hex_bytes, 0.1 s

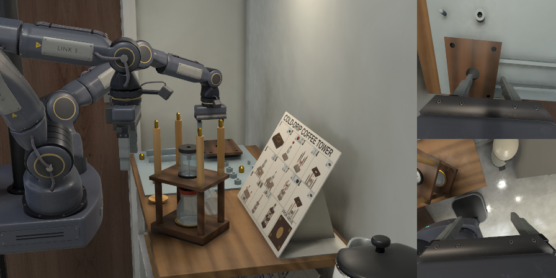R -178 418 1287, 0 100 0, -1 0 -100, 110. L 2 635 2168, 0 100 -1, -98 0 -19, 64. Base. Camera 712, 0 28 96, 100 1 0

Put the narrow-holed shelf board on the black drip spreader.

8008008008008008000008077F88298008008006B7800800800
